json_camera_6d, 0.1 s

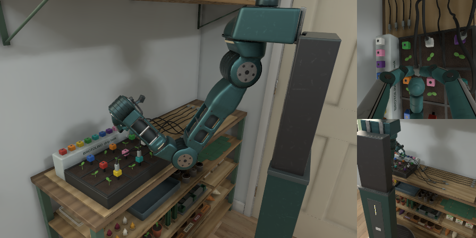R -202 46 999, -3 58 81, 30 78 -55, 15, tips 0 -12 154, 13 7 150, 19 -11 99. Base. Camera 1476, 3 -91 -41
{"arm": {"position": [-0.202, 0.046, 0.999], "rotation": [0.953, -0.231, 0.198, 0.303, 0.781, -0.546], "gripper": 0.015, "thumb": [0.000, -0.012, 0.154], "index": [0.013, 0.007, 0.150], "middle": [0.019, -0.011, 0.099]}, "base": [0.000, 0.000, 0.000]}

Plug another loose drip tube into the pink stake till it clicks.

{"arm": {"position": [-0.211, 0.068, 0.984], "rotation": [0.901, -0.432, 0.032, 0.397, 0.794, -0.461], "gripper": 0.001, "thumb": [0.000, 0.008, 0.144], "index": [-0.011, -0.006, 0.134], "middle": [0.019, -0.011, 0.100]}, "base": [0.000, 0.000, 0.000]}
